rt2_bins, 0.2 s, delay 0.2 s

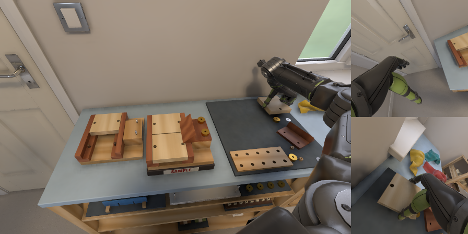R 403 -718 51, -2 -2 -100, -34 -94 2, 96, tips 15 -10 124, 24 103 125, 6 102 126, -10 41 57, -21 41 52. L 480 328 318, 0 0 -100, -100 0 0, 96, tips 15 12 123, 21 -106 124, 4 -106 125, -13 -107 122, -28 -104 102. Base. Camera 96 -39 518, 65 -33 -69, -45 -89 0

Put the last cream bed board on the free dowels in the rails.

0 134 162 141 127 128 145 34 129 128 128 128 128 128 128 128 128 128 129 127 128 128 128 128 128 128 128 128 128 0 128 128 128 128 128 128 128 128 128 128 128 128 128 128 128 128 128 128
